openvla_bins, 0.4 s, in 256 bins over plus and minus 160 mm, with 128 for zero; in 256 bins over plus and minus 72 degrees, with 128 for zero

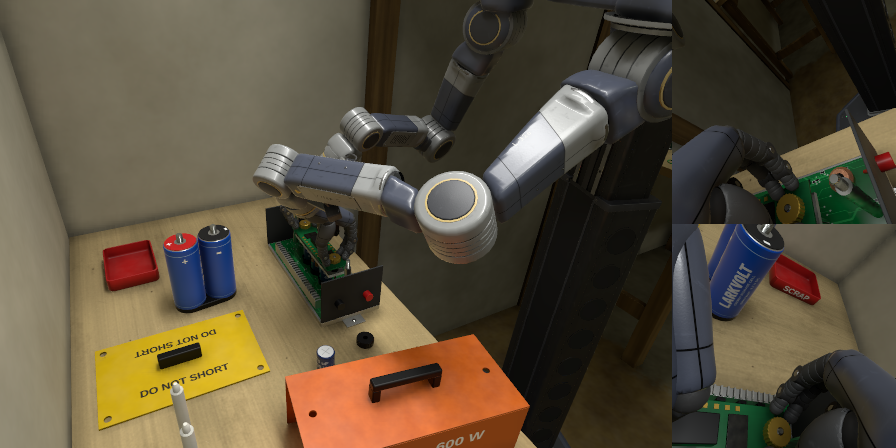R -68 -5 1005, -3 86 51, -100 -1 -4, 26, tips 15 26 124, 24 67 125, 7 68 126, -10 40 66, -21 39 59. L -2 63 896, -3 86 51, -75 32 -58, 26, tips 15 -26 125, 24 -67 126, 6 -67 125, -10 -40 66, -21 -39 59. Base. Camera 611, 3 -86 -51

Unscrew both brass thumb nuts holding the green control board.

128 128 128 128 127 127 3 131 154 118 126 116 124 127 116 122 128 128 126 128 128 126 128 128 127 128 127 127 48 128 126 128 128 130 128 128 130 128 128 129 128 128 128 128 128 128 128
